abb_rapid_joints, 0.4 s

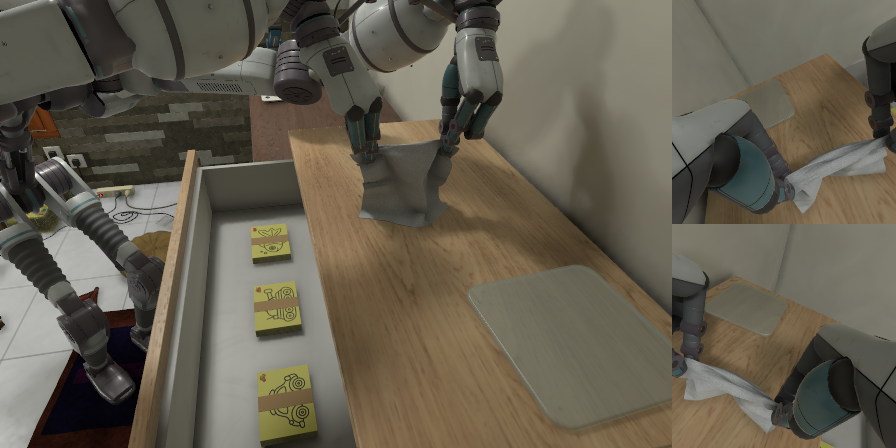R joints 145 3 -90 74 72 -97 114, 846 196 1074, 11 23 -97, 76 -65 -7, 0, tips 21 47 154, 25 64 155, 9 56 79. L joints 122 31 -39 53 77 -97 -21, 943 302 1073, -15 -8 -98, -75 66 6, 0, tips 20 -48 153, 25 -65 155, 9 -56 79. Torso joints 271. Camera 1126 -306 1377, -44 65 -62, 83 56 1
T_ROB_R: MoveAbsJ [145.4,3.0,-89.7,74.1,72.1,-97.0,113.6], vmax, fine, tool0;
T_ROB_R: g_MoveTo 0.0;
T_ROB_R: Set_thumb [21.2,46.6,153.8];
T_ROB_R: Set_index [25.1,64.5,155.1];
T_ROB_R: Set_middle [8.7,56.2,78.9];
T_ROB_L: MoveAbsJ [121.7,31.0,-39.1,53.0,76.7,-97.4,-20.7], vmax, fine, tool0;
T_ROB_L: g_MoveTo 0.0;
T_ROB_L: Set_thumb [19.6,-48.4,153.4];
T_ROB_L: Set_index [25.2,-65.4,155.4];
T_ROB_L: Set_middle [8.9,-55.9,78.7];
Set_torso [270.8];

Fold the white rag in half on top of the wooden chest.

T_ROB_R: MoveAbsJ [144.1,1.5,-90.0,77.5,73.5,-97.2,119.0], vmax, fine, tool0;
T_ROB_R: g_MoveTo 0.5;
T_ROB_R: Set_thumb [26.3,86.2,135.2];
T_ROB_R: Set_index [32.9,26.4,134.3];
T_ROB_R: Set_middle [8.7,56.3,79.0];
T_ROB_L: MoveAbsJ [116.9,36.0,-37.9,60.8,78.2,-99.4,-18.7], vmax, fine, tool0;
T_ROB_L: g_MoveTo 0.5;
T_ROB_L: Set_thumb [26.5,-86.4,135.0];
T_ROB_L: Set_index [32.9,-25.7,134.6];
T_ROB_L: Set_middle [8.9,-56.0,78.6];
